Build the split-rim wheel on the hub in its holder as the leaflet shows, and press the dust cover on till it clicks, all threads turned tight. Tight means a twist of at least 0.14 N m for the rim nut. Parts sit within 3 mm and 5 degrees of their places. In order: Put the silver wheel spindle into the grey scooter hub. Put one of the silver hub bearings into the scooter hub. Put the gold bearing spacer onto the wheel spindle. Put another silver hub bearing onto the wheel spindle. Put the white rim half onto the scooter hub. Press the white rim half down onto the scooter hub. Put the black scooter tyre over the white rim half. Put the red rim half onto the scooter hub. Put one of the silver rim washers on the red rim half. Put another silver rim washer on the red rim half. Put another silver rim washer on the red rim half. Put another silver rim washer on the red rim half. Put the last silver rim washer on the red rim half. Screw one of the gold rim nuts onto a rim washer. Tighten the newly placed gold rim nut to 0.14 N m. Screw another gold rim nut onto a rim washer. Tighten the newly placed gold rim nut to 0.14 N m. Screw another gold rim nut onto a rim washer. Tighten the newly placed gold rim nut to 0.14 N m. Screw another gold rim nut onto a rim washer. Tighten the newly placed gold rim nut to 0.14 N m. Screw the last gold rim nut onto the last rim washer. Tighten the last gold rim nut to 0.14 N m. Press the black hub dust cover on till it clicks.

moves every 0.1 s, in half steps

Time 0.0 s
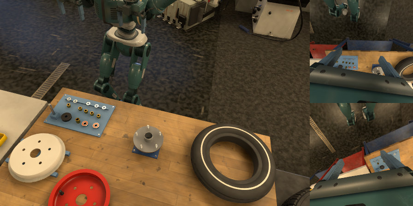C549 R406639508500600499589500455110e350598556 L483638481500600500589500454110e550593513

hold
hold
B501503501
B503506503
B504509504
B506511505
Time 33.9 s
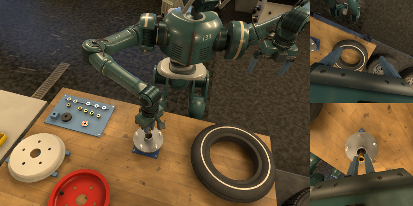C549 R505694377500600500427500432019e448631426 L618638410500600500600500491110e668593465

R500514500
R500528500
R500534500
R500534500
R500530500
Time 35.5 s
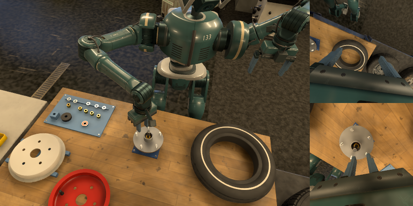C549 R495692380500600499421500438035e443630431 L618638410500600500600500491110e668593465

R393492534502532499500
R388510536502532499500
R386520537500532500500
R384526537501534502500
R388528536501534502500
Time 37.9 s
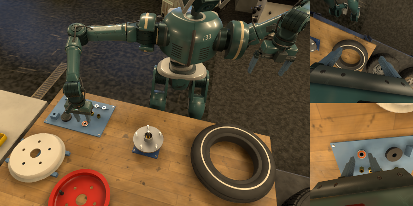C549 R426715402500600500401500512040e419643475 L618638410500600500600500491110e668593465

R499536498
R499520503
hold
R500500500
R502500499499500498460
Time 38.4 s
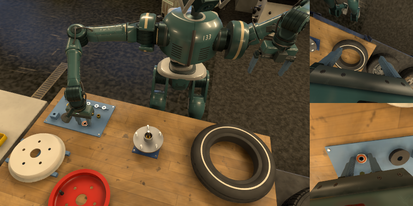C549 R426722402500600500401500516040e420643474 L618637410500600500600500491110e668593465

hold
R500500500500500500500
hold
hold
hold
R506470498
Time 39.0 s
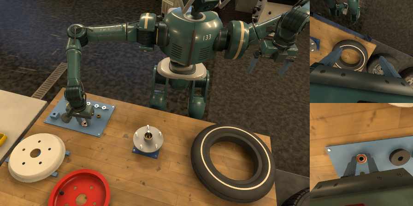C549 R426722402500600500401500516030e420643474 L618638410500600500600500491110e668593465

R517440494
R538422488
R561418480
R582422473
R595428470
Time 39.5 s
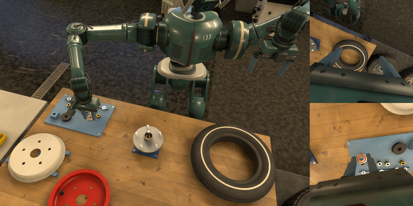C549 R439702398500600499401500516030e420640471 L618637410500600500600500491110e668593465

R603434467e518468438
R605436467e524462432
R607438466e531462427
R609440465
R611446465500498500500
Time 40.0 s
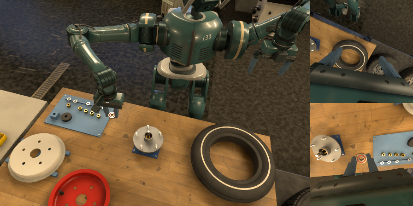C549 R468685389500600500401500516030e427631453 L618637410500600500600500491110e668593465

R611452465
R616466463
R616480461e572472421
R600500466e566478436
R580512475e556494448
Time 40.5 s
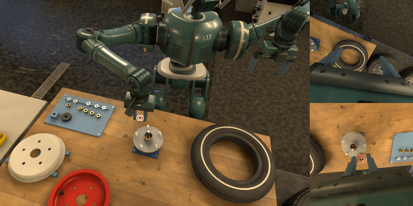C549 R498678379500600500401500515030e444623432 L618638410500600500600500491110e668593465

R548522485
R523522492
R508514497
R502506499
hold
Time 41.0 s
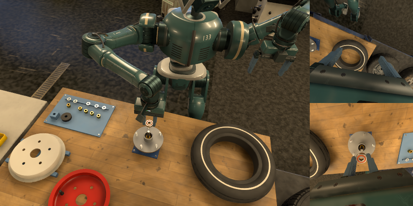C549 R505682377500600499401500515030e449625428 L618637410500600500600500491110e668593465

hold
hold
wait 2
R498520501
R498540501
R498550501
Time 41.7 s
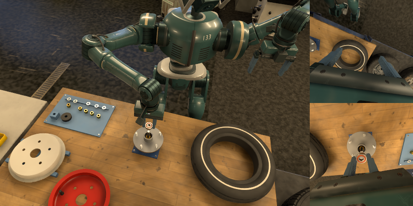C549 R505687377500600499401500515030e449627427 L618637410500600500600500491110e668593465

R498548501
R500538500
R500528500
R500520500
R500518500
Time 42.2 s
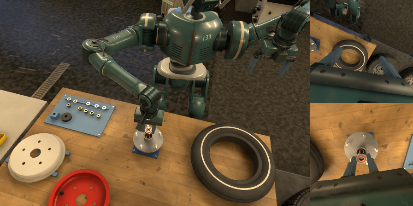C549 R504696377500600499401500515030e448631426 L618637410500600500600500491110e668593465

hold
hold
hold
hold
R500516500
R500532500
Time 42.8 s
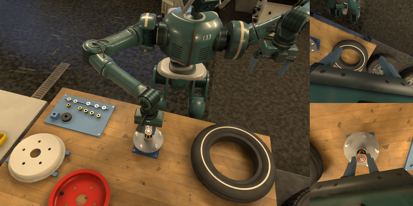C549 R505699377500600499401500515030e448632426 L618637410500600500600500491110e668593465

R500536500
R500530500500502500510
R500516500
hold
hold
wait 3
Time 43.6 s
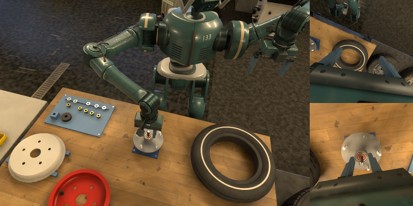C549 R505704377500600500401500516040e449635426 L618638410500600500600500491110e668593465

L504500501500498500500
L511502500499494503500
L519502500498490505500
L527504499498486507500e521522518
L532506499497482510500e523526522
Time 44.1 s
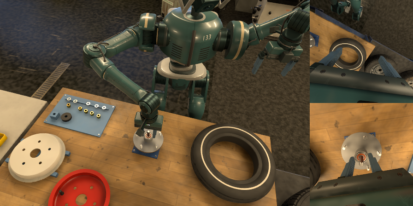C549 R505704377500600499401500516040e449635426 L622638410497600498600503498110e671597467

L536510500498478511500e528534524
L539516501498476513500e530542525
L539522501499476515500e532550525
L538526499500476517500e533560520
L533532499502476518500e533566514
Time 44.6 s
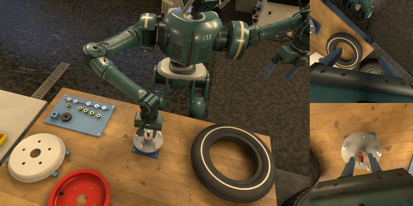C549 R504704377500600500401500516040e449635426 L633644410482598495596519522110e680609474

L525538498503478520500e531572508
L513544495506480521500e528576501
L503548490506482521500e522584486
L489550487507488521500e518584479
L473552484509492520500e511578464
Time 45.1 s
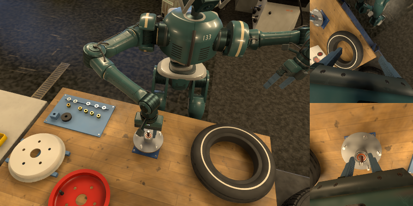C549 R505704377500600500401500516040e449635426 L633657408463593496586536537110e687631472

L460550483511496517500e506574451
L446544479511500513500e497572437
L434540481510504509500e488564426
L426534482508508506500e481548422
L422526483506512500500e475532420
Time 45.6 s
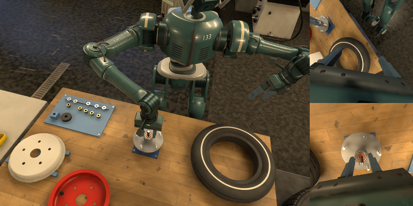C549 R505704377500600500401500516040e449635425 L616668403455589506584540538110e685649455

L417522487505514496500e467518414
L418518491503514490500e464506417
L422514496502514487500e458494417
Re502494499 L428510500498514484500e456482424
L435510502495512480500e454472431
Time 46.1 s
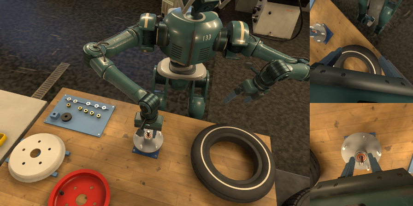C549 R504704377500600499401500516040e449635426 L595672401468594512592528527110e674649432

R500500500 L444508503493512479500e455464440
L452508502493510479500e455462446
Re502498499 L462506501491508480500e457460456
L471506502491506480500e459462464
L477506502491506480500e464464470
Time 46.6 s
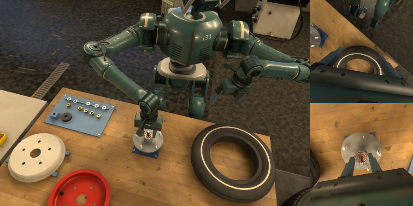C549 R504704377500600499401500516040e449634425 L584673402488599507598510518110e662639419

L481504500491504482500e468460477
L487504498491504486500e473468484
L491502499492502490500e481476490
L496502499495502493500e487482494
L498500501498500494500
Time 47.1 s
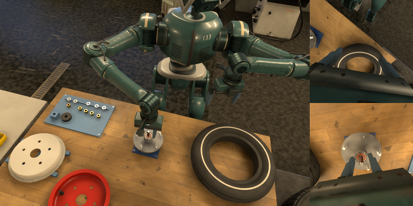C549 R504704377500600499401500516040e449634425 L582674402499600500599500514110e656631414

L500500500499500498500
hold
hold
hold
R493476498 L474508488500500500460
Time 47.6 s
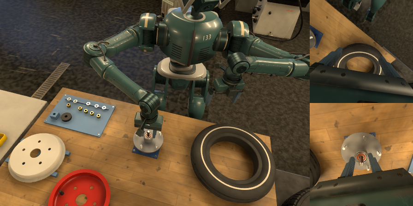C549 R504704377500600499401500516040e449634425 L582674402500600500599500515110e655631414

R482454498500502500500 L451516475500500500460
R458448496499516498500 L435520468500500500460
R435458496501534497540 L431520467500500500460
R413472495501550496540 L428522466500500500460
R395486493498560494540 L428524466500500500460
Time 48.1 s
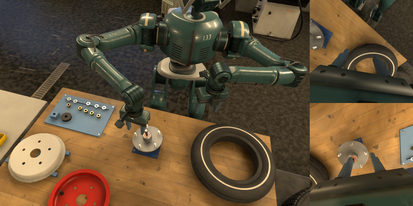C549 R488693376503600499410503543056e441630433 L563680393500600501599500515068e639632405

R387498492496564495540 L430526466498500501460
R381504489496566495533 L435526468498500501460
R377508489496566495500 L441532470501500502460
R377510489497564497500 L446536473501500502460
R375508490495564498500e476508539 L453542476498500501464
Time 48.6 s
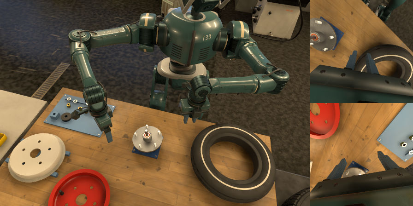C549 R459694373505600493446508584094e430634447 L548688385500600501599500514027e622636400

R380506490493564498500e481504535 L464544481
R380504490494564500500e486506526 L479538488
R377506489494564500500e491508516 L490532495
R373508490494566500500e494506508 L497518499
R376508491494564502500
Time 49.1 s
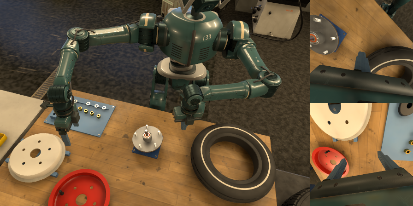C549 R422696371499599485510515598094e426636454 L543697383500600500599500514000e617641399

R381512489494564502500
R388516489492564503500
R408524493495556504500
R432530495495548504500
R460530495497536503500
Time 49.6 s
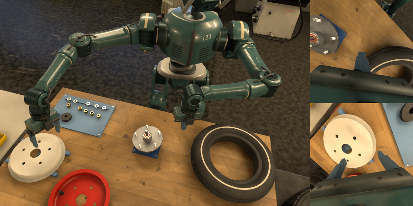C549 R398701369490598484555519581094e428639449 L543697383500600500599500514000e617641399

R482526496499524503500
R495516498
hold
hold
hold
hold
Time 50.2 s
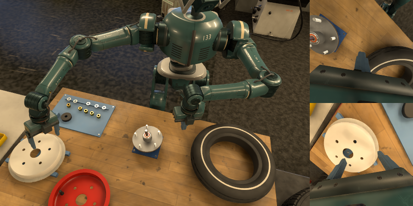C549 R395705369487598484563520575094e429641447 L543697383500600500599500514000e617641399

R497520503
R496538506
R495544504500502500500
R498534501
R500528500
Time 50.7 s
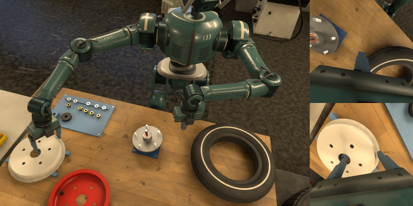C549 R395713370487598484563521574094e429644447 L543697383500600500599500514000e617641399

R500524500
R502514499
hold
R500500500
R498500501500500500460
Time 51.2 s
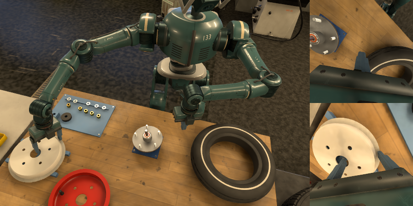C549 R395716370487598484563521574094e430645446 L543697383500600500599500514000e617641399

R500500500500500500460
R502500499500500500460
R500500500500500500460
R500500500500500500490
R500500500500500500490
R500500500500500500490
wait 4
R502476499
